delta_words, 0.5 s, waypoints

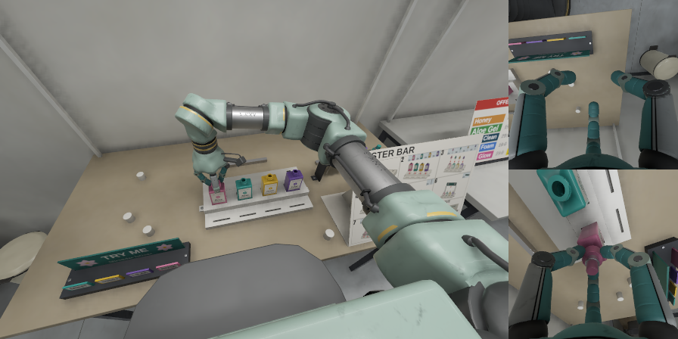R -122 449 349, 0 100 0, -66 0 -75, 24, tips 0 -21 146, 17 10 146, -16 9 146. L -512 303 129, 0 100 -1, -80 0 -60, 58, tips 0 37 147, 32 -18 146, -33 -18 147. Base. Head -12 48. Camera 1402, 0 74 67, 100 0 0

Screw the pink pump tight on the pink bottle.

R right 1 away 1 cw 42 close 15t500515493i481488489m517489490 L right 0 open 1t500500499i501501500m499500500 B500500500
